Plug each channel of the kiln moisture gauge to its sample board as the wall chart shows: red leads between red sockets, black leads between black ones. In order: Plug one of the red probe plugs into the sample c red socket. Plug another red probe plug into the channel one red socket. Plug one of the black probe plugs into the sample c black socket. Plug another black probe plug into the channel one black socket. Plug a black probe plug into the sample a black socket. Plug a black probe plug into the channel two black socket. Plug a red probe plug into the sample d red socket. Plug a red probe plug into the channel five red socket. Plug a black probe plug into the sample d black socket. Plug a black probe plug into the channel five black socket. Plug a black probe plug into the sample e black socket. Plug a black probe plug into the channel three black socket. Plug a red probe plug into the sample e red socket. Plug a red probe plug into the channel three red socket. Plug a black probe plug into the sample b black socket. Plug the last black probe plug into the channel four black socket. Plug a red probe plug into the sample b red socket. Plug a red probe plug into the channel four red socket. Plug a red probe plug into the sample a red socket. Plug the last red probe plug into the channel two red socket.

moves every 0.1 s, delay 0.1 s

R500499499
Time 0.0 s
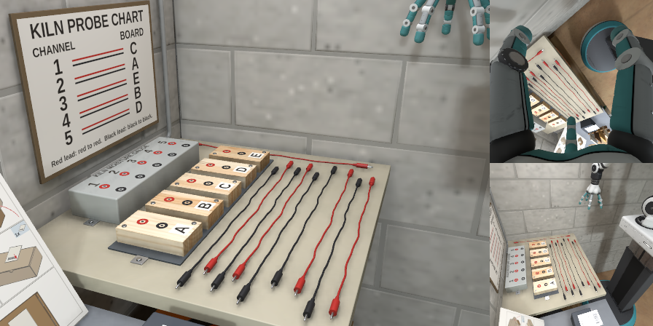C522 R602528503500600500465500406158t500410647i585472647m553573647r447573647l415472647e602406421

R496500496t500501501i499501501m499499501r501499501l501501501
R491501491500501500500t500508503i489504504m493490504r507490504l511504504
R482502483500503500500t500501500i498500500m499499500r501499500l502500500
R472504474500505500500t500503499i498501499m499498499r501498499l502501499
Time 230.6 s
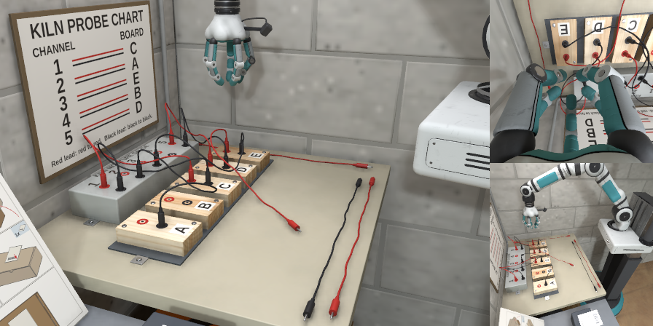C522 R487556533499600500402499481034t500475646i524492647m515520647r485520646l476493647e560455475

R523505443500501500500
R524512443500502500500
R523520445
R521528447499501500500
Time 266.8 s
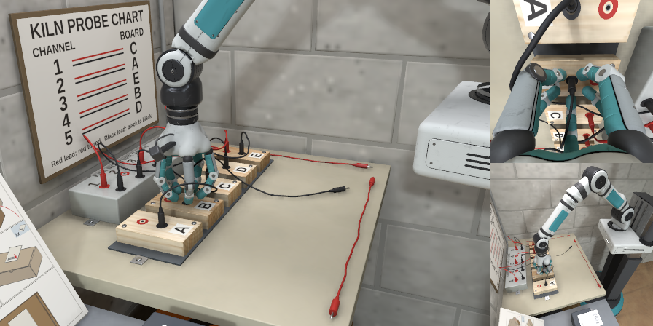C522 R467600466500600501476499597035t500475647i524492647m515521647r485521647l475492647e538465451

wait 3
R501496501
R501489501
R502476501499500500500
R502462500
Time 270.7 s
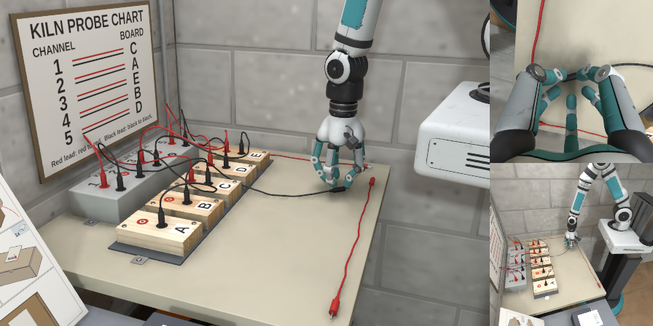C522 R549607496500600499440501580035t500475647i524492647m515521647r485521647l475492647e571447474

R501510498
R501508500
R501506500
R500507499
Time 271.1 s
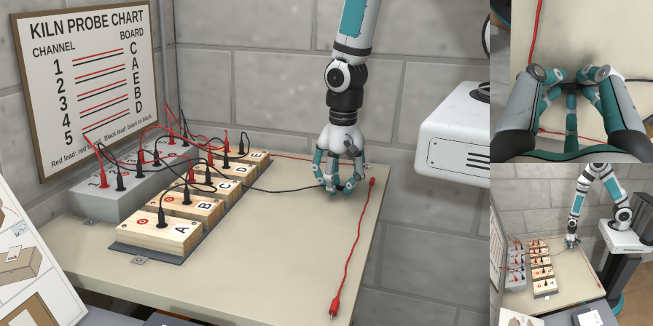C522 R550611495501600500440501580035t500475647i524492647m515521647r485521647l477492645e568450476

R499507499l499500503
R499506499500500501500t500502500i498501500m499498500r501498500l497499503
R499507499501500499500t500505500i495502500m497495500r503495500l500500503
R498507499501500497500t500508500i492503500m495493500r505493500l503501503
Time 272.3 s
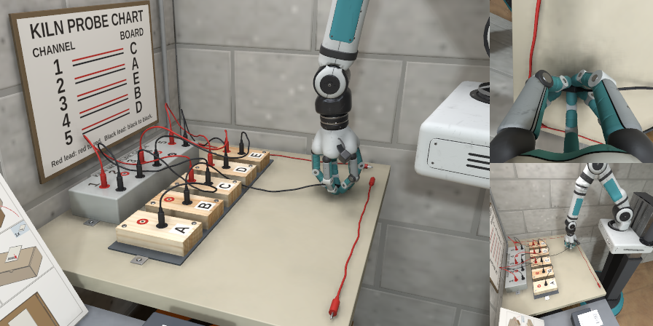C522 R550612495513599504441504580009t500488644i512494645m507512645r494509644l477492644e563452474

hold
hold
R499503499499500503500
R497498498498500505500
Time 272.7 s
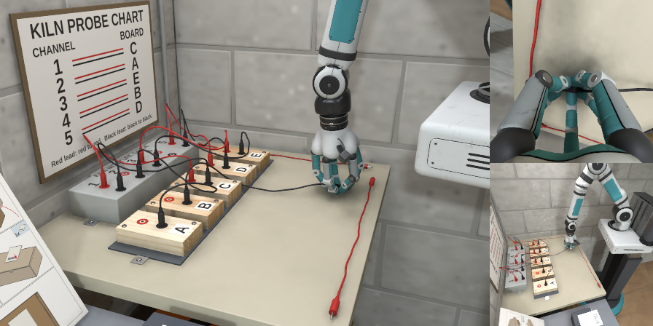C522 R550612495513599504441504580008t500488644i512494644m506511644r494509644l477492644e563452474

R492491498498498506500
R488483498498494507500
R482477497497488507500t500510495i486507491m492487491r509488491l510503496
R478476498497481506500t500507497i491505494m494491494r506491494l506502498
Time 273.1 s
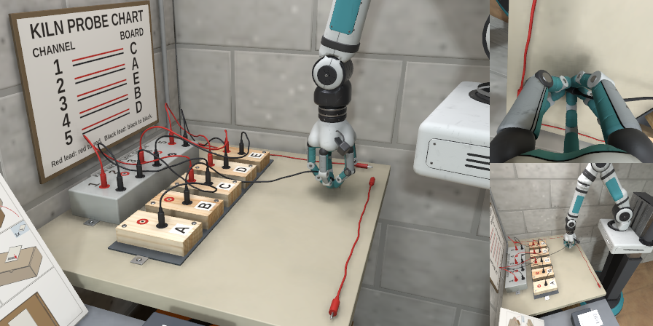C522 R545607494505600502435502576007t500488644i510495644m506510644r494509644l483494643e566449471

R479483501498474503500t500508496i490505493m494490493r508490492l507502497
R482491505498469502500t500509494i487506492m492489492r509488491l509503495
R485497507499466501500t500511493i485506490m491487490r511486489l511503493
R487500508500465500500t500512493i485507489m490487489r511486488l512504493
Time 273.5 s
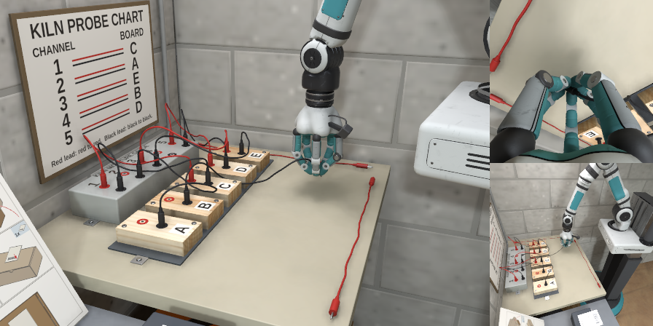C522 R535600495500600500410500544007t500488644i510495644m506509644r494509644l483494644e569446468

R487500507500465500500
R487500507500465500500i485506490
R488500507500465501500
R488500507500465501500
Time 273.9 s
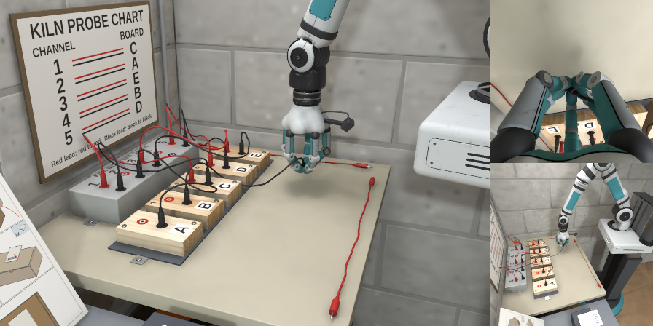C522 R529601499500600500400500492007t500488644i510495644m506509644r494509644l483494644e566448469

R487500508500465500500
R486499508500465500500
R487500507500465500500
R488500507500465500500m490488490r512487489l513503493
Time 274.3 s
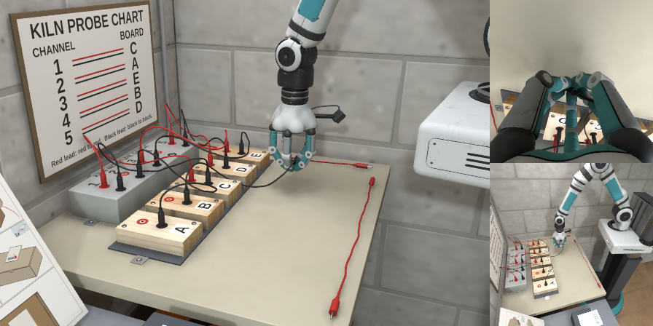C522 R523601502500600500418500442007t500488644i510495644m506509644r494509644l483494644e563450470

R488500507500465500500
R487500508500465501500
R487500508500465501500
R487500507500467500500
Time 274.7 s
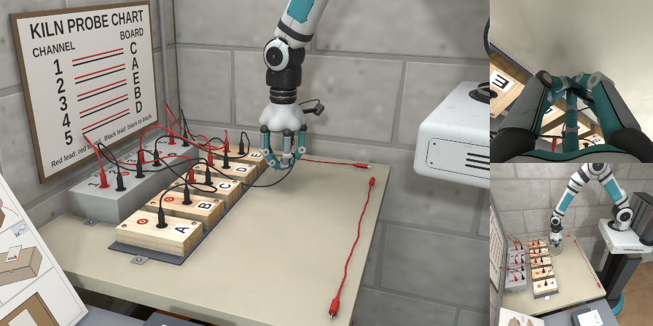C522 R516601506500600500465500406007t500488644i510495644m506509644r494509644l483494644e560453472

R486502507500474500500
R484504508500482501500
R486505506500491501500i484507489m490485489r510485489l515505490
R488503505t500509494i487506491m492488491r508488491l512504492
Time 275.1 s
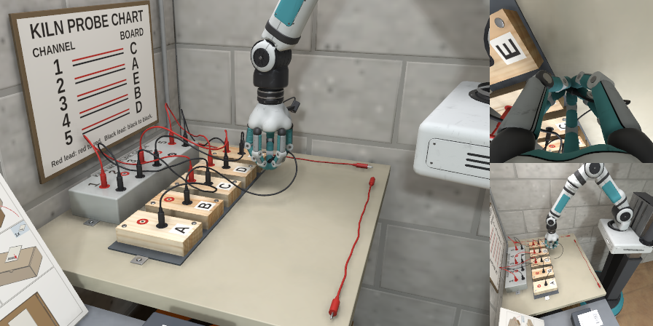C522 R510603509500600500493500400007t500488644i510495644m506509644r494509644l483494644e557456473

R491500504t500507497i490505494m494491494r506490494l509503495
R492497504501500500500
R493495503t500507496
R492495503t500510494i487504492m492490492r509488491l511503494
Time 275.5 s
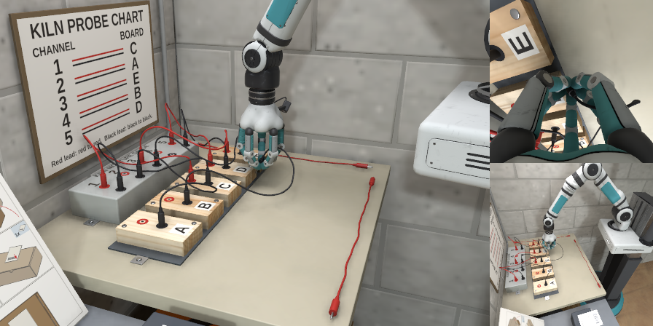C522 R506603510500600500494500400006t500488645i509497644m506507643r493510644l485495643e555458474

R494496503t500508495i490503494m493492494r507489493l508502496
R497496502
R499494501
R500490501t500509495i489504493m493491493r508488492l508503495
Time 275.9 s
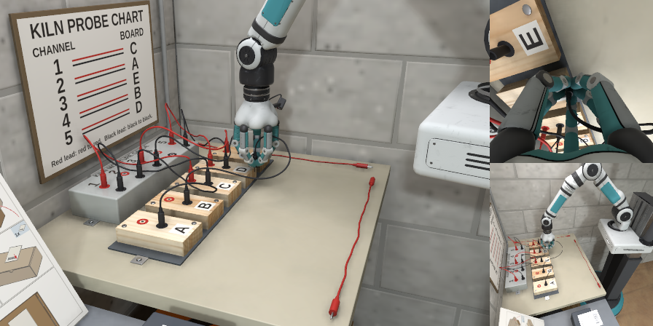C522 R503601511500600500494500400006t500488645i509496644m505507643r493510645l486495643e554459474

R500480501t500511494i487505492m492489492r510487490l510503494
R499468501t500512493i485505490m491488490r511485488l512504492
R499456500499502500500t500511494i487505492m492489492r509487490l510503494
R497448500499504500500t500509495i490504493m494492494r508489492l507502496
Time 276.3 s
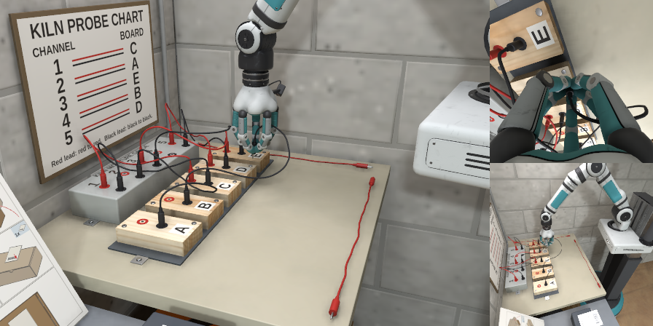C522 R502588511500600500493500400006t500488645i509496644m505507643r494509645l486495643e560452470

R492447501500506499500i489504493m493491493r508488492l508503496
R485454502500510499500t500511494i487505491m492489491r510486490l510503494
R474470504498519498500t500513492i485506489m490487489r511485488l512504492
R463486506497527497500t500514492i484506489m490486489r512484487l514504492
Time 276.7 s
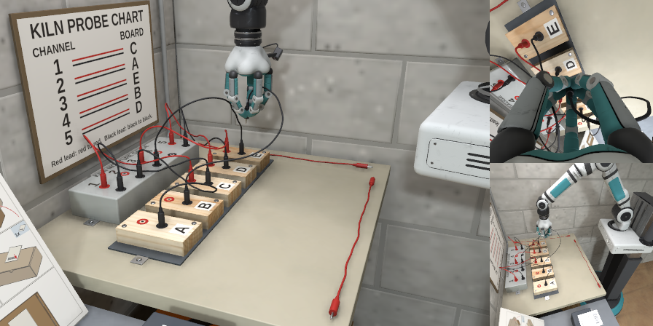C522 R497570512501600500480500402006t500488645i509496644m505507644r494509645l486495643e565447465

R455496507497531497500
R453499507498533498500
R453499507498534499500
R454499507497535499500
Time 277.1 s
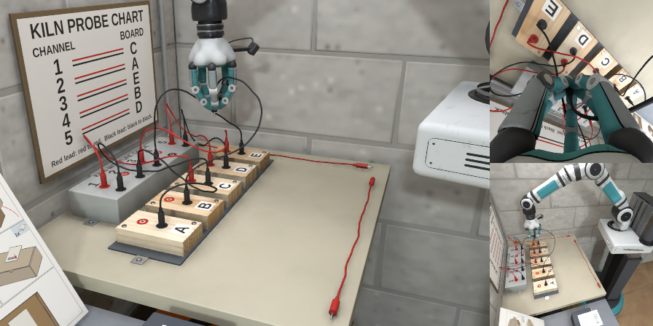C522 R477568515504600495437498422005t500488645i509497644m506507644r494509645l486495643e553457470

R454500507496534499500
R456503507497532500500
R465513505498526501500
R477524504498518501500
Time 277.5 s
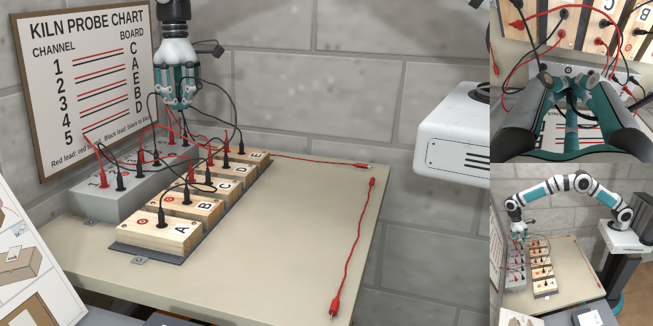C522 R457569518502599489408497462006t500488645i509496644m505507644r494509645l486496643e541474475

R488535503499510501500
R496539502500504501500
R500530500
R501517500
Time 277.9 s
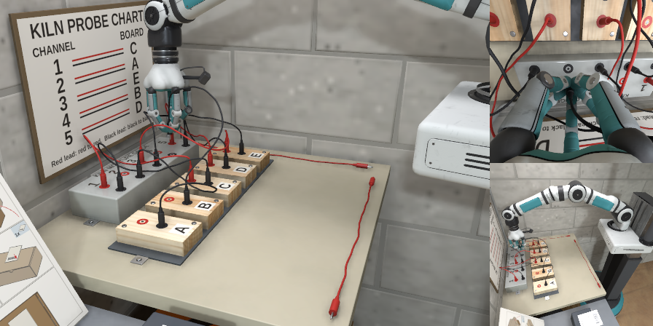C522 R452585518500599487403497475006t500488645i509496644m505507644r494509645l486496643e535487478

R501506500t500509495i489504493m493491494r508489492l507502496
hold
Rm493491493
Rr508488492l508503496
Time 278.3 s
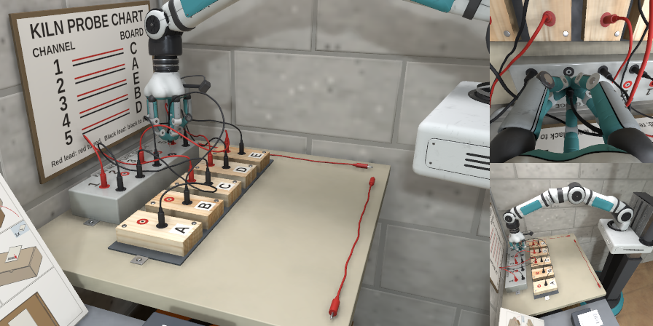C522 R451588518499599487403496474006t500488646i509496644m506507644r494509645l486495643e534489478

Rt500512493i486505490m491489490r510486489l511504493
R502501500500501500500t500518489i479507484m487483484r515479483l519506488
R503502499t500518488i478508483m486482483r515479481l520506486
R503503498500500499500t500518488
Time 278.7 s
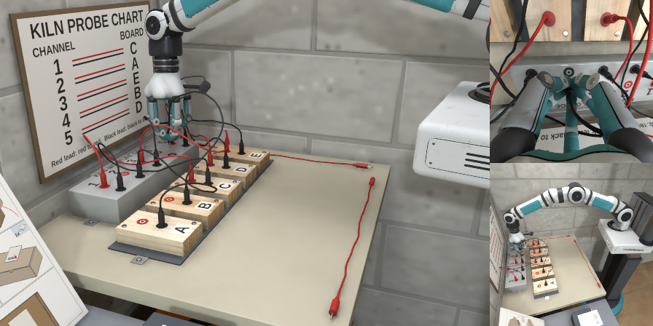C522 R451588518499599487403496475005t500488645i508496644m505507644r494509645l486496643e534489478

R503503498i478508483m486481483r515479481
R503504498500500499500
R503504498501500499500
R502504499501500499500
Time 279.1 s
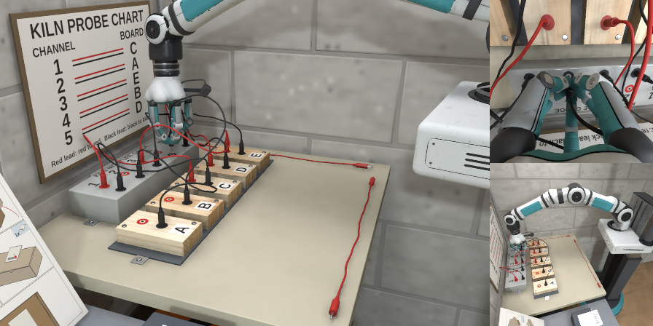C522 R452591517501599488403498475005t500488645i508496644m505507644r494509645l486496643e534490478

R502503499
R502504499
R501504500
R501504500
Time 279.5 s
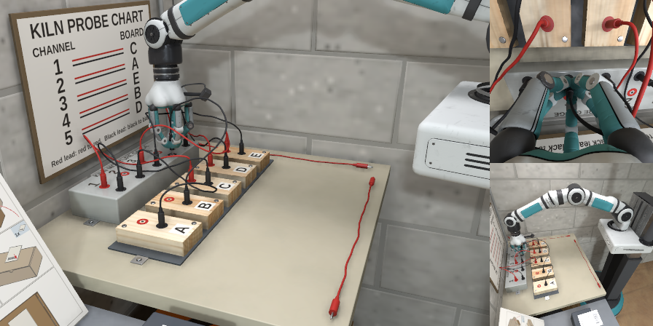C522 R452593517502599488403499475005t500488645i508496644m505507644r494509645l486496643e533491478

R502504500
R502506500t500521485i475509479m484479479r517476477l522507483
R502507500t500523483i472510475m483476475r519474473l525508480
R502508500t500526481i469511472m481474472r520471470l528509477
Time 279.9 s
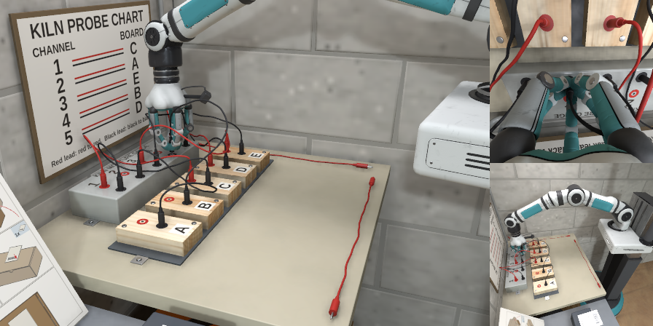C522 R452594517502599488403499475005t500488645i508496644m505507644r494509645l487496642e533492478

R502508500t500525481
R502509500
R502511500
R502512500
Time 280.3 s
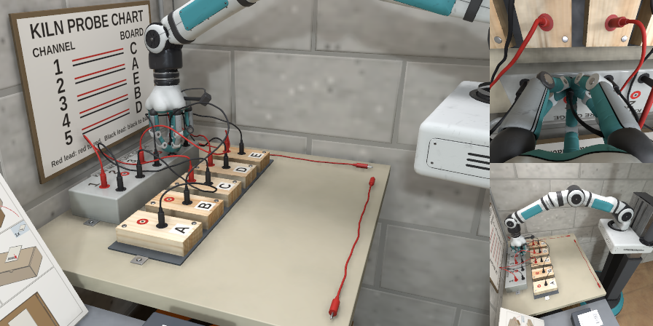C522 R452595517501599488403499475004t500489645i508496643m505506643r494509645l487496642e533493478

R502511500
R502513500
R502514500
hold
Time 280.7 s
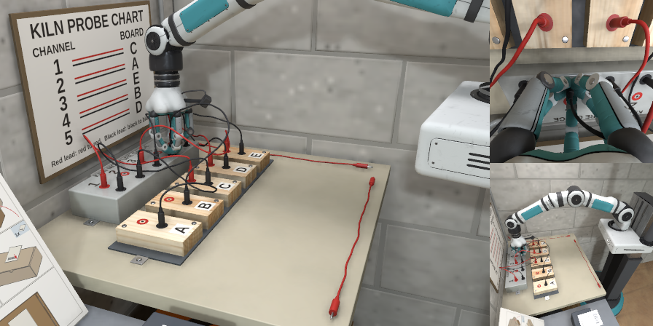C522 R452596517501599489403498475004t500489645i508496643m505506643r494509644l487496642e533494478

hold
R502511500t500522484i473510476m483477476r518474474l525508481
R502508500t500509493i488505490m493490490r508487489l512504493
R502505500t500492500i508498500m505507500r496505499l496498502
R502502500t500487502i515496503m509514503r491511502l489496504
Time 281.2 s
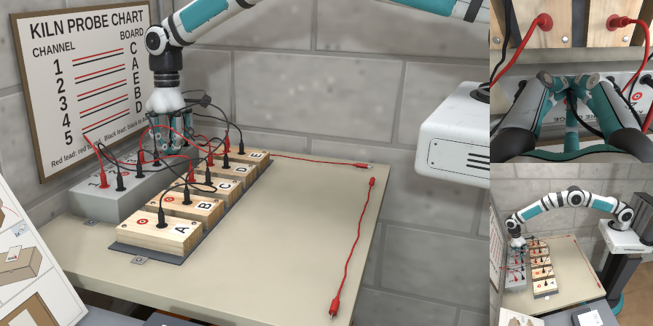C522 R452596517502599489403499475007t500487644i510496643m506508643r494510644l487496642e533494478

Rt500486503i515496504r490512503l488496505
R502497500l490497504
R503496500t500493501i504499501r495506502l492498503
R502491500t500498501m501501501l493498503
